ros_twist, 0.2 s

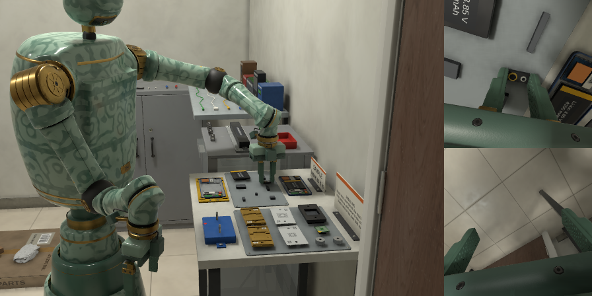R 373 -367 -9, -7 0 -100, 0 100 0, 110. L 536 251 19, 0 0 -100, 86 51 0, 27. Base. Camera 808 -1204 604, -27 91 -31, 96 28 -1

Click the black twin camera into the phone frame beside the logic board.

right_twist: {linear: {x: 0.000, y: 0.000, z: 0.000}, angular: {x: 0.00, y: 0.00, z: 0.00}}
right_gripper: {position: 0.110}
left_twist: {linear: {x: -0.027, y: -0.004, z: 0.041}, angular: {x: 0.00, y: 0.00, z: -0.41}}
left_gripper: {position: 0.023}
cmd_vel: {linear: {x: 0.000, y: 0.000}, angular: {z: 0.00}}
